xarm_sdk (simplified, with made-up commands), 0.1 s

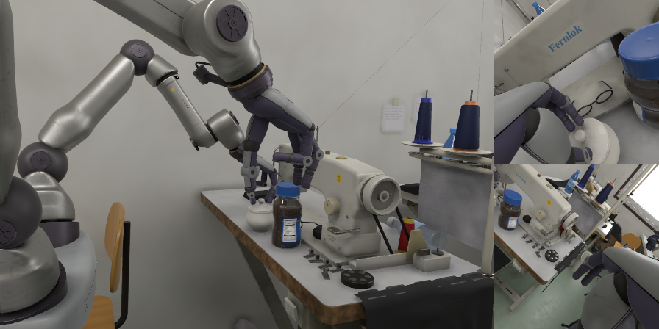R 428 -295 257, -1 0 -100, 97 24 -1, 81, tips 16 3 137, 27 100 138, 6 100 138, -11 30 88. L 596 244 82, -1 -1 -100, -98 -18 1, 34, tips 17 -26 137, 25 -77 138, 5 -77 138, -11 -29 83. Camera 183 -905 394, 30 94 -17, 95 -30 2
right.set_servo_cartesian([428.4, -295.3, 257.2, -179.6, -0.4, 103.7])
right.set_gripper_position(649)
right.move_thumb(16.4, 2.6, 136.5)
right.move_index(26.9, 99.6, 138.1)
right.move_middle(5.5, 99.8, 138.1)
right.move_ring(-10.9, 30.3, 88.2)
left.set_servo_cartesian([595.5, 244.2, 82.5, 179.5, -0.4, -79.8])
left.set_gripper_position(276)
left.move_thumb(16.9, -26.1, 137.1)
left.move_index(24.8, -77.0, 137.9)
left.move_middle(5.5, -76.6, 137.6)
left.move_ring(-10.8, -28.8, 82.7)

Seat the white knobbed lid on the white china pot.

right.set_gripper_position(647)
right.move_thumb(16.2, 2.3, 136.5)
right.move_index(27.1, 99.8, 138.1)
right.move_middle(5.5, 100.0, 138.1)
right.move_ring(-10.9, 30.2, 87.4)
left.set_servo_cartesian([595.6, 244.2, 82.7, 179.5, -0.4, -79.8])
left.set_gripper_position(273)
left.move_thumb(17.0, -26.5, 137.1)
left.move_index(24.4, -76.8, 137.5)
left.move_middle(5.5, -77.2, 137.6)
left.move_ring(-10.9, -30.5, 87.0)
